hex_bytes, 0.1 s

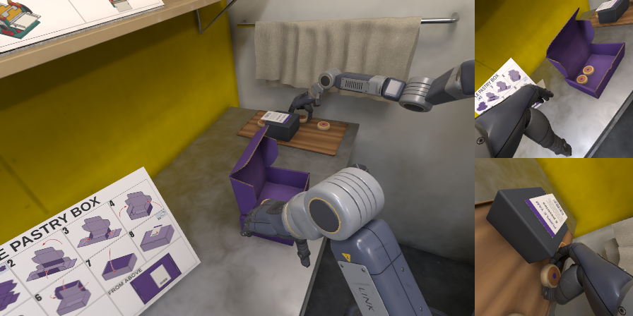R 220 609 1048, 10 97 22, -91 0 42, 46, tips 15 13 124, 24 74 125, 6 75 125, -9 40 61, -21 39 55. L 29 446 301, 0 100 0, 67 0 -74, 96, tips 15 12 123, 21 -106 124, 4 -106 125, -13 -107 122, -28 -104 102. Base. Camera 640, -7 61 79, 99 12 0

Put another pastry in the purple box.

7F97E06E0800800800AD9800800800800800800800800800800800800800800800800800800800800800000800800800800800800800800800800800800800800800800800800
